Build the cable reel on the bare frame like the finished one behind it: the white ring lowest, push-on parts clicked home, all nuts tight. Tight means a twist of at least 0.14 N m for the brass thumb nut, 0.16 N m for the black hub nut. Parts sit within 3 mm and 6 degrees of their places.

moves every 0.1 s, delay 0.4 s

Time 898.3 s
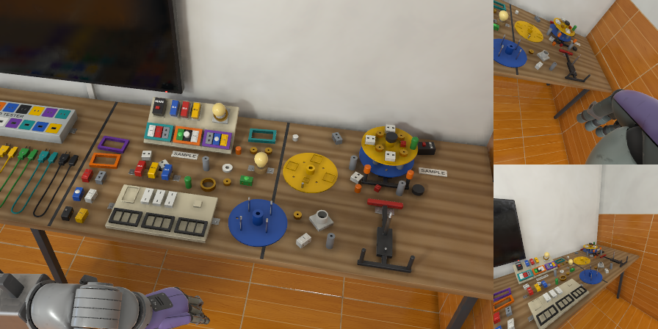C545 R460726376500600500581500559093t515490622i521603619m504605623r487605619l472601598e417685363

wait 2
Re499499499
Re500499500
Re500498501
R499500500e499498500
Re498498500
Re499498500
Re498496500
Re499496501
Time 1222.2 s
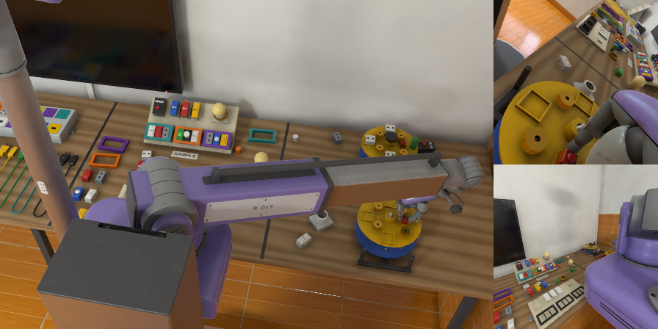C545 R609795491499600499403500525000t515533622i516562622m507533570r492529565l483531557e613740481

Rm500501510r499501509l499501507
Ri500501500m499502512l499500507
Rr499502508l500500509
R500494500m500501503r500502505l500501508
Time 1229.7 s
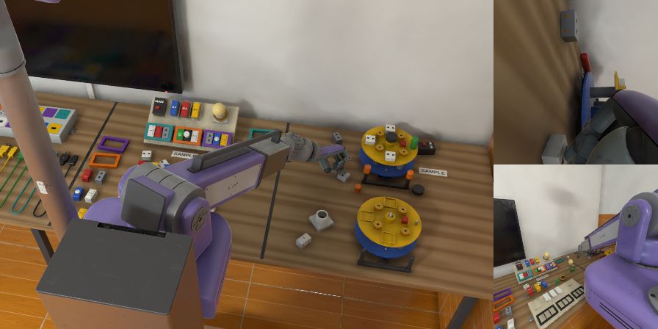C545 R575814553560572464562488578000t521545580i518550619m506536587r491531578l481532570e518767529

Ri500501500
R500499499
Ri500501500
hold
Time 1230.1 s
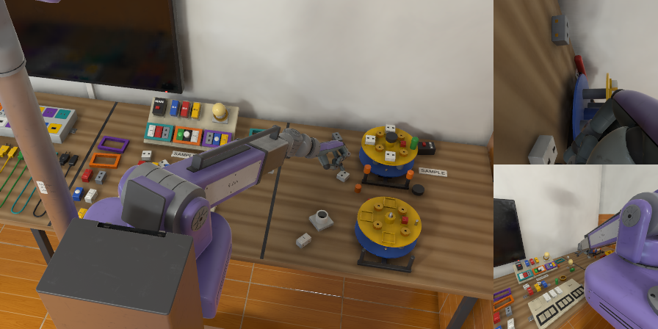C545 R575810553559572464562488578000t521545580i518548619m506536587r491531578l481532570e517763529

R499498500
R498488500
R495477500
R485465500501502502500
R472461502502503503500
R454469503503505505500
R441483504503506506500
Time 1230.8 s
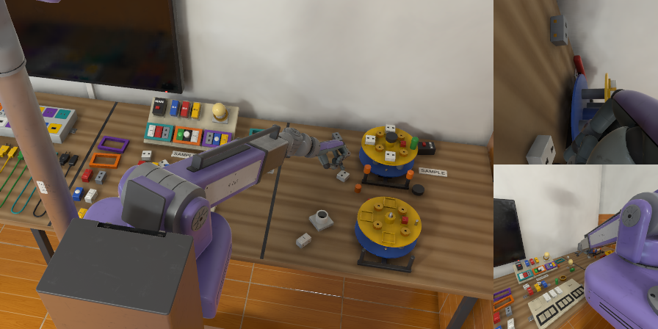C545 R575809553559572464562488578000t521545580i518550619m506536587r491531578l481532570e517762529

R433493505503507507500
R432497505504508507500
R432499505504508508500
R432500504505508508500
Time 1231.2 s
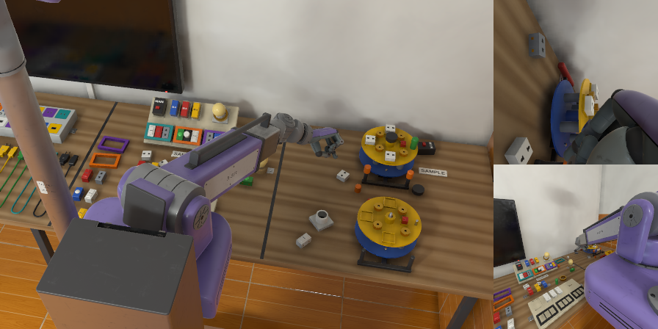C545 R567797554557574464564488576000t521545580i518550619m506536587r491531578l481532570e509750529

R431500505505508507500
R432499505505508507500
R432499505504507507500
R431499504505507507500
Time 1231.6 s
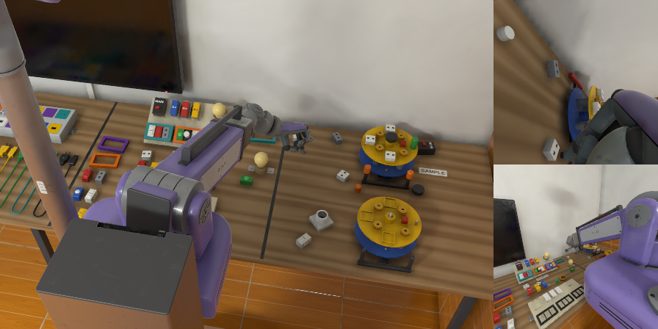C545 R542794557547580463572490569000t521545580i518550619m506536587r491531578l481532570e490745532

R431500504505508507500
R432500504506508507500
R433500505506508507500
R433499505506507507500
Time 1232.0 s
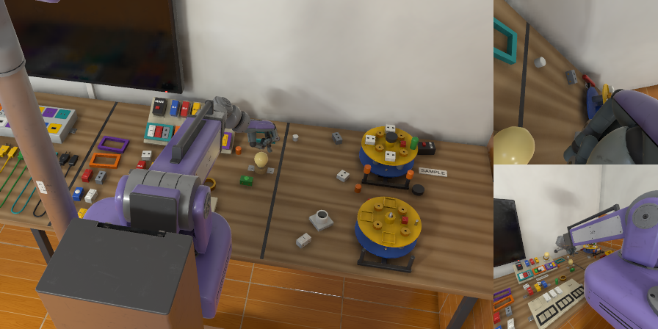C545 R516794559536586465579492561000t521545580i518550619m506536587r491531578l481532570e471742534

R431499505506508507500
R431500504506508507500
R431500504506508506500
R431500505506507506500
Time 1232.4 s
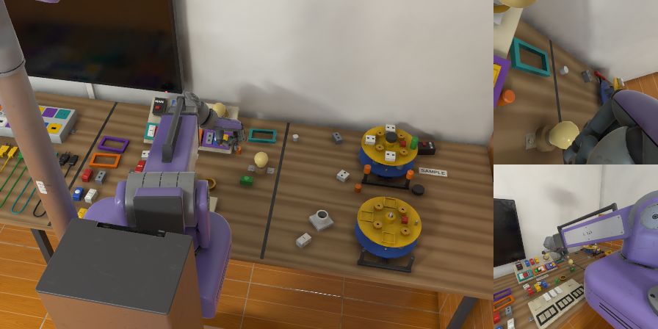C545 R489794561526591468585494553000t521545580i518550619m506536587r491531578l481532570e452740536

R433502505506507506500
R436506504506507506500
R448517503505506504500
R461528503504505503500
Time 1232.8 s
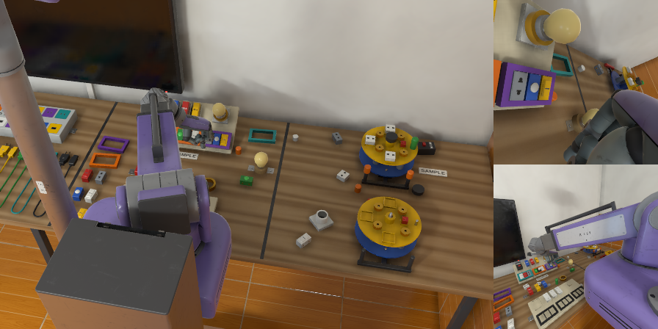C545 R460794564515595475590497543000t521545580i518550619m506536587r491531578l481532570e433738538

R477534502
R489530501501502502500
R497519500
R500508499501500501500
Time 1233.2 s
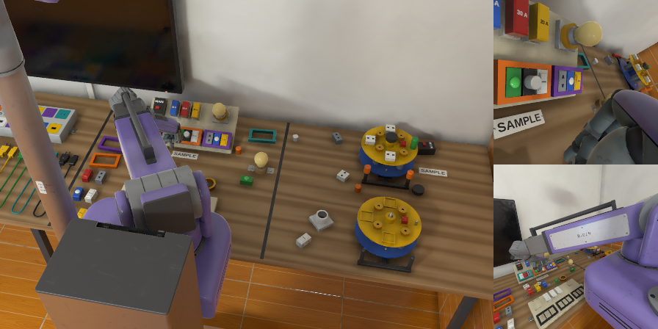C545 R435796567508598481594499535000t521545580i518550619m506536587r491531578l481532570e415739540

hold
hold
R501499500
hold
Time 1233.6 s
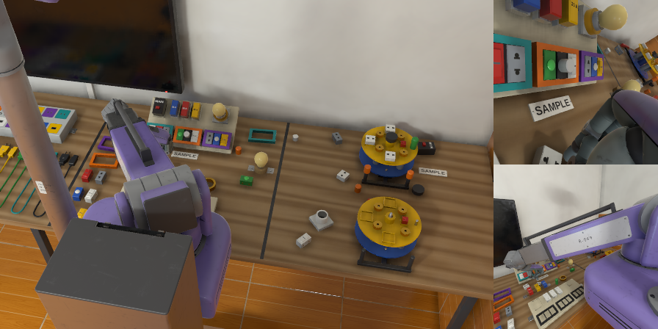C545 R429808567506598483595500532000t521545580i518550619m506536587r491531578l481532570e410749542

hold
R502499500
hold
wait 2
R500507499
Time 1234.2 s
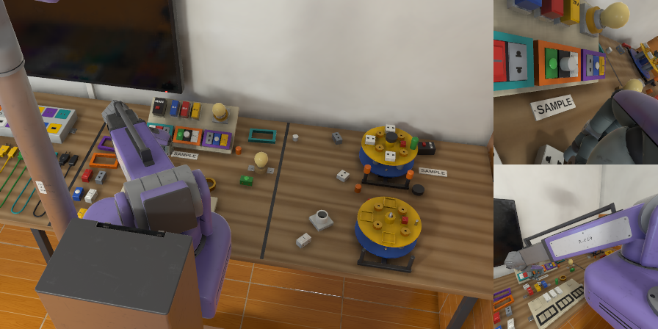C545 R429808567506598484595500532000t521545580i518550619m506536587r491531578l481532570e410749541

R500513498
R500515498
R501512499
R501507502
R501504505
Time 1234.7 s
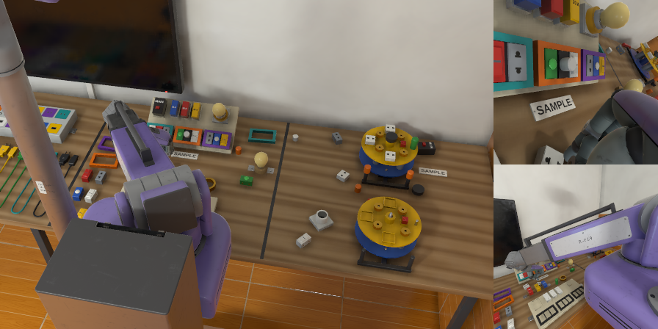C545 R429809567506598484595500532000t521545580i518550619m506536587r491531578l481532570e410750541

R501503508
R502503511
R503502513i499503501
R503502513i499504501
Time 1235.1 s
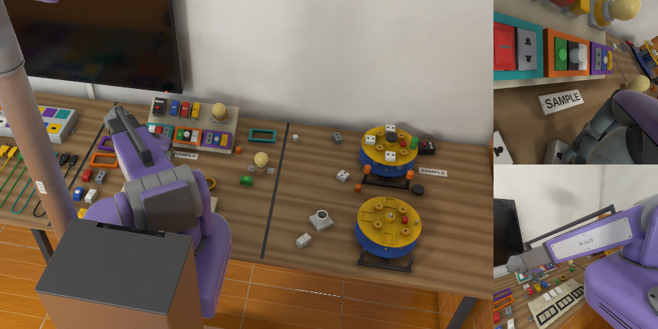C545 R429814567506598484595500532000t521545580i518549619m506536587r491531578l481532570e410754542

R503502513i499505502
R502502512
R502500509i499506502
R502497506
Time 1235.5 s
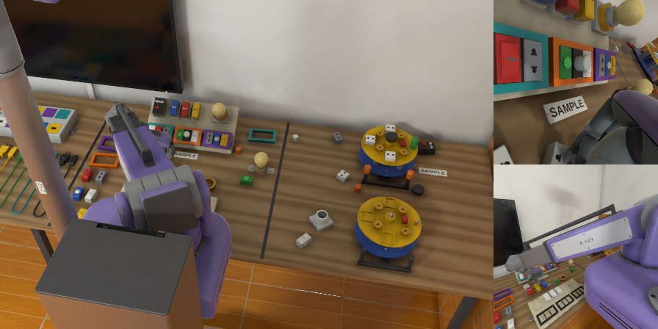C545 R429814570506598484595500532000t521545580i518547618m506536587r491531578l481532570e410754545

R502491503
R501486501
R501488499i500498499
hold
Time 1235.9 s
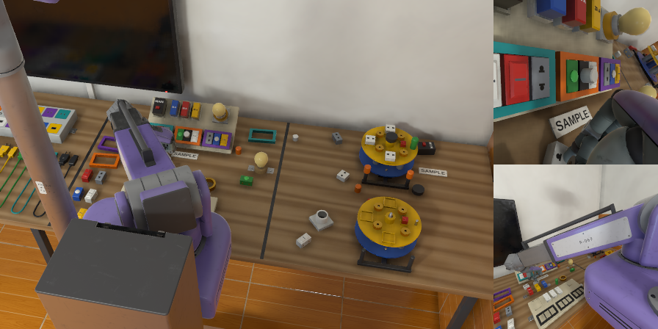C545 R430814576506598484595500532000t521545580i518549619m506536587r491531578l481532570e410754550

Ri500497499
Ri500499500
hold
hold
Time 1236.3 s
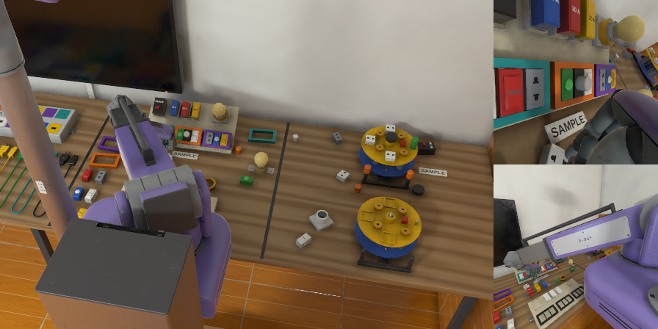C545 R430810576506598484595500532000t521545580i517552620m506536587r491531578l481532570e411751550

hold
R500499499
hold
hold
